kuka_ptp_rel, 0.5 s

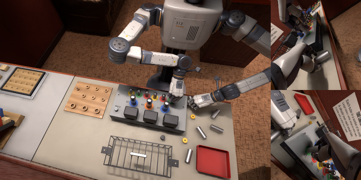R joints 95 17 -104 122 49 -90 90, 453 -2 101, 9 -22 -97, 97 26 3, 12, tips 15 28 124, 15 65 125, 7 45 62, -10 43 56, -22 42 51. L joints 68 64 -94 119 91 -31 -29, 428 138 11, 5 -16 -99, -29 94 -17, 22, tips 15 -21 125, 15 -73 126, 6 -44 74, -10 -40 66, -21 -39 60. Torso joints 671. Base. Camera 837 -103 854, -45 -14 -88, -23 97 -4

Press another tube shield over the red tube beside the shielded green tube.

R: PTP_REL {A1 -0.02, A2 -0.02, A3 -0.01, A4 -0.08, A5 0.00, A6 0.04, A7 -0.04}
R: GRIP(28.2)
R: SET_thumb({thumb_x -1.3, thumb_y -20.2, thumb_z 2.1})
R: SET_index({index_x -1.3, index_y 18.7, index_z 2.4})
R: SET_middle({middle_x 0.0, middle_y -1.5, middle_z 2.8})
R: SET_ring({ring_x 0.7, ring_y -2.3, ring_z 2.7})
R: SET_little({little_x -0.5, little_y -0.1, little_z 1.4})
L: PTP_REL {A1 -0.03, A2 -0.03, A3 0.01, A4 -0.08, A5 0.11, A6 0.00, A7 -0.12}
L: GRIP(0.0)
L: SET_thumb({thumb_x 0.2, thumb_y -6.1, thumb_z 0.0})
L: SET_index({index_x 0.2, index_y 9.0, index_z 0.1})
